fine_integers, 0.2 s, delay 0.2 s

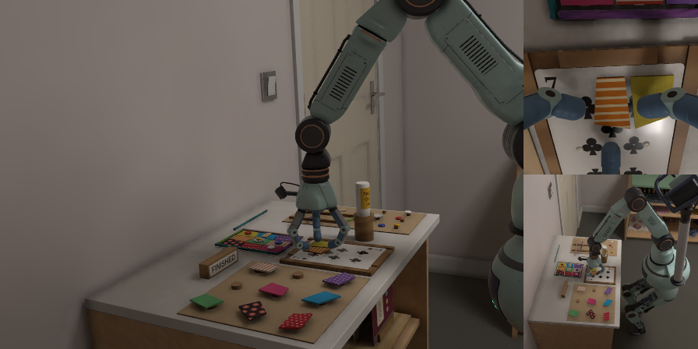R 399 74 821, 0 0 -100, -65 -76 0, 48, tips 0 -32 133, 29 16 134, -27 16 134. Base. Camera 50 1199 1253, 38 -90 -22, -93 -37 -7
39900,7435,82088,-29460,10876,-35,4774,0,-3175,13310,2880,1622,13407,-2659,1555,13368,0,0,0

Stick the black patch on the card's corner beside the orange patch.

40501,13391,86046,-29860,9913,22,4977,0,-3308,13337,2808,1616,13346,-2910,1675,13407,-5,16,0
